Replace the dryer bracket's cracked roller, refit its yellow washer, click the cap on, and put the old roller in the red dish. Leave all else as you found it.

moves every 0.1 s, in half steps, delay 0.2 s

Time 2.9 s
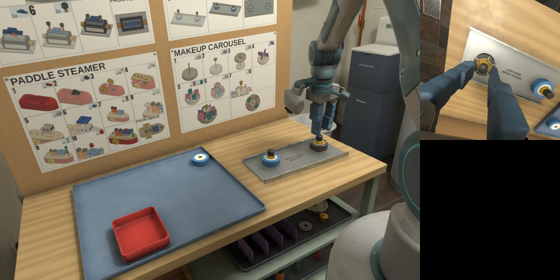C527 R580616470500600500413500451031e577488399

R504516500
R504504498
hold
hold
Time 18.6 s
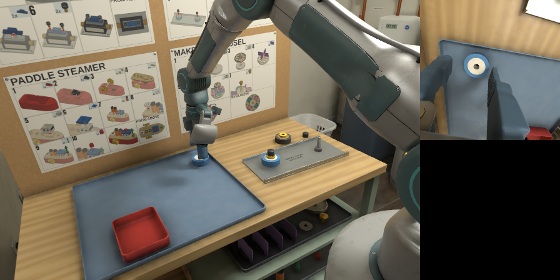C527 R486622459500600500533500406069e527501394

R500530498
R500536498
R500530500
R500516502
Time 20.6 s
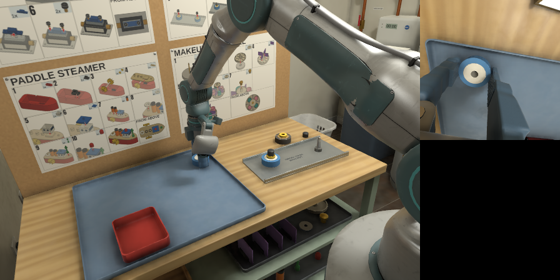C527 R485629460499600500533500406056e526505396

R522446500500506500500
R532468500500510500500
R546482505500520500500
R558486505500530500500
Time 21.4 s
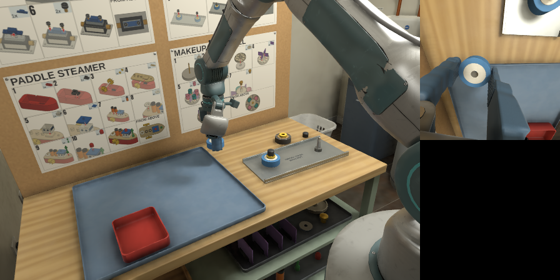C527 R502616461499600500508500400056e538493394

R588486505500538498500
R586486505500538498500
R588488507500538500500
R588488507500538500500
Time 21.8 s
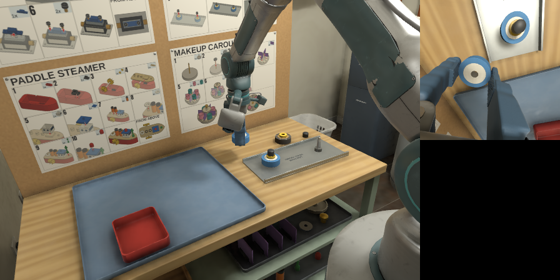C527 R521614463500600500479500402056e548488394

R588486507500538500500
R588488505500538498500
R588488505500538498500
R586486505500538498500
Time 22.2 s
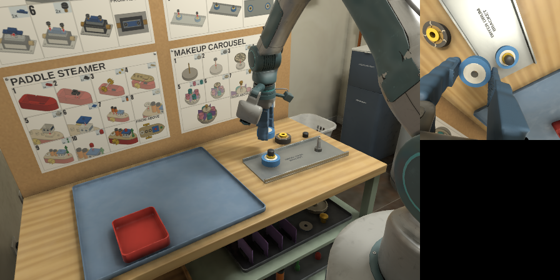C527 R541612465499600500452500412056e558485394

R586486505500538500500
R586488505500536500500
R576490505500534498500
R564492503500532498500
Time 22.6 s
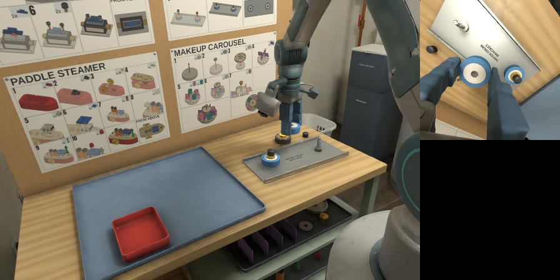C527 R559610467499600500429499430056e568484394

R546496501500528498500
R534502500500524500500
R530518500
R530534500502504498500
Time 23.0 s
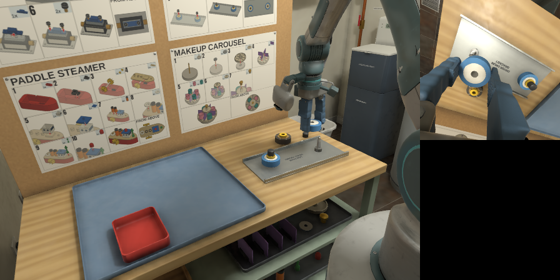C527 R572609468500600500415499448056e574484395

R520534500
R508522498
R500510496
hold
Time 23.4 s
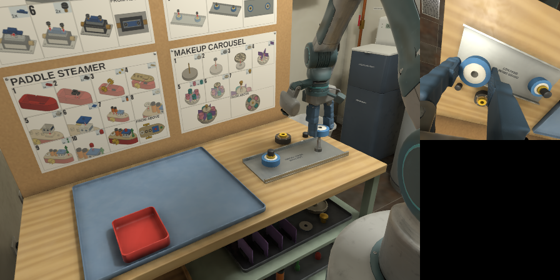C527 R577616469500600500413500451056e576488398

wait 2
R500496498
hold
R500502498
R500506498
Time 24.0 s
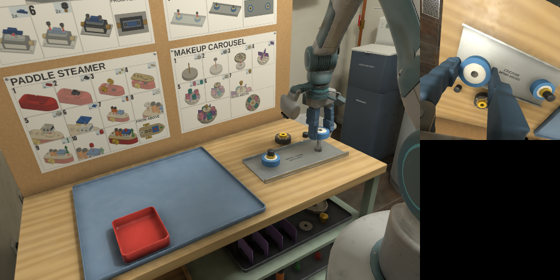C527 R577617469500600500413500451056e576488398

R500508498
R500508498
R500508496
R498508496
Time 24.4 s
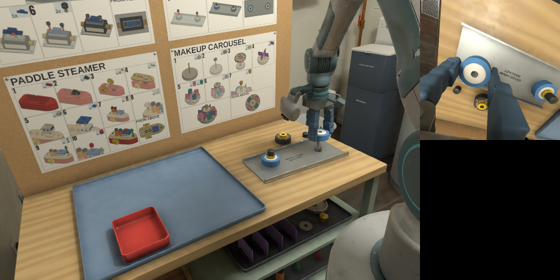C527 R577619469500600500413500451056e576489399

R498510496
R500510498
R500508498
R500506498
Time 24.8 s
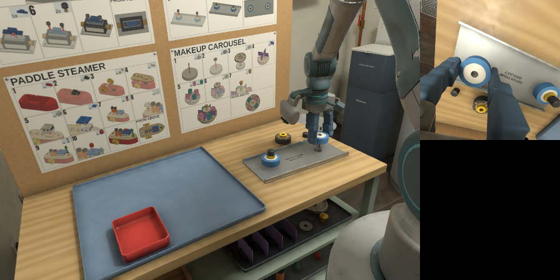C527 R577622469500600500413500451056e576490401

R500508498
R500508498
R500508498
R500508496
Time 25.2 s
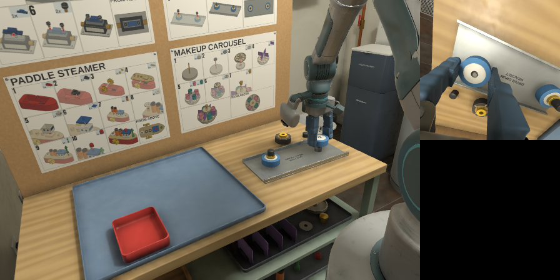C527 R577625469500600500413500451056e576492402

R500508496
R500508498
R500508498
R500508498
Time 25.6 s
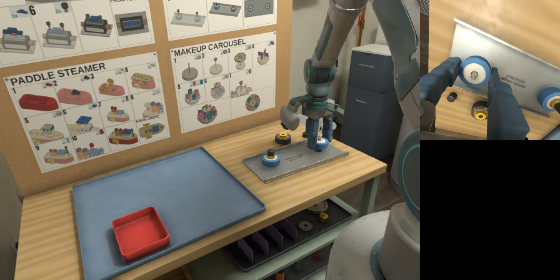C527 R577627469500600500413500451056e576493403

hold
hold
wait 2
R500500498500500502511
hold
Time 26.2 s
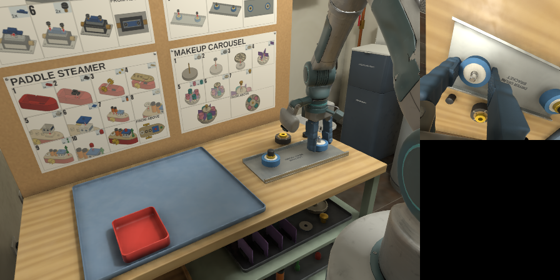C527 R577628469500600500413500451056e576494403

R500500498500500500500
R500498498
hold
hold
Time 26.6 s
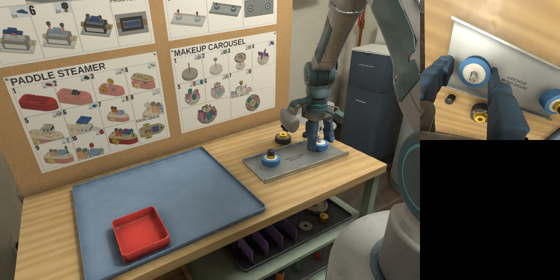C527 R577628469500600500413500451067e576494404

R498486496
R498470496
R496448496
R494432502
R482440518502500504500
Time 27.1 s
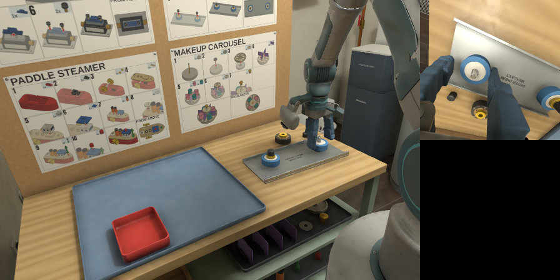C527 R577623469500600500413500451067e575491401

R466462538504500510466
R447490559506500516500
R435508575508502518500
R433514577508502518500
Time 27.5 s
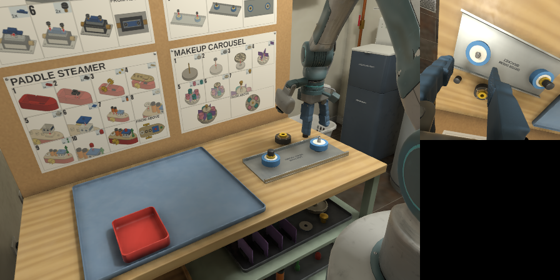C527 R570615477493600503413496451067e574490401

R435514573510502518500
R445514559508500516500
R459516546508500514500
R478518526
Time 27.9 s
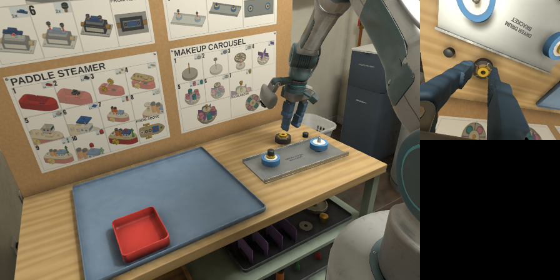C527 R558618491483598507413488452033e572499407

R490518508
R496510500
hold
hold
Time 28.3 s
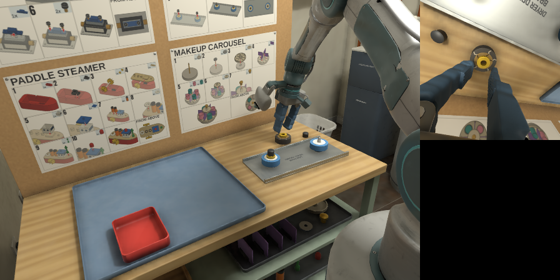C527 R553622496478597509414485451033e570506411

hold
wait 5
R500506498
R500514498
R500518498
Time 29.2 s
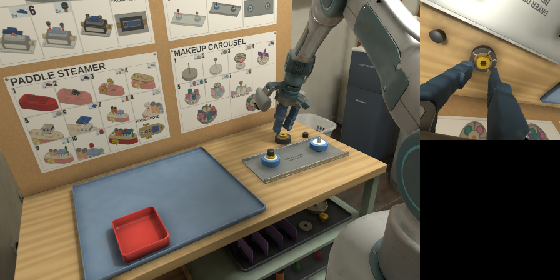C527 R553623496478597510414485451033e570506411

R502514500
hold
R500500498
hold
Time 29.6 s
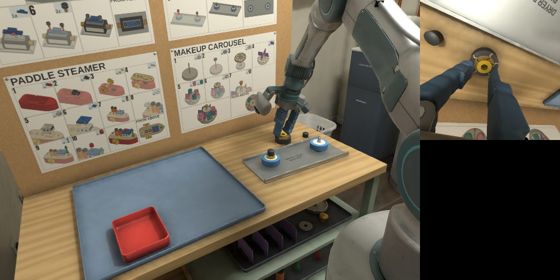C527 R554626497478597510414485451033e571508412

hold
R498498496500500500490
R500498496500500500490
R500498496500500500490
R500498498500500500486
hold
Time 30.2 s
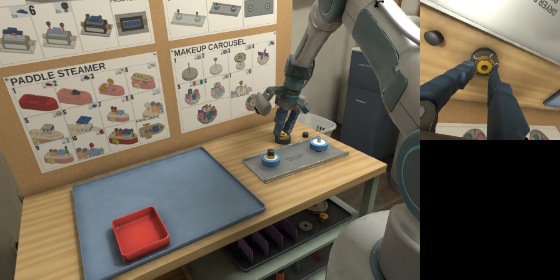C527 R554626497478597510414485451026e570508412

hold
hold
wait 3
R500486496
R502472494
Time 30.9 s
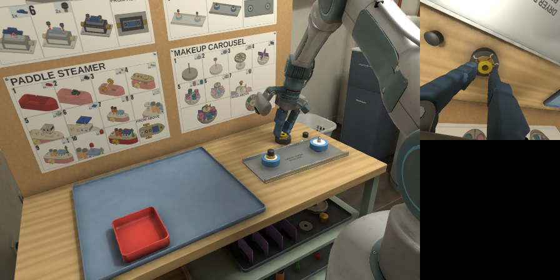C527 R554626497478597509414485451025e570509413

R514464482
R532464466
R555466447
R571470433
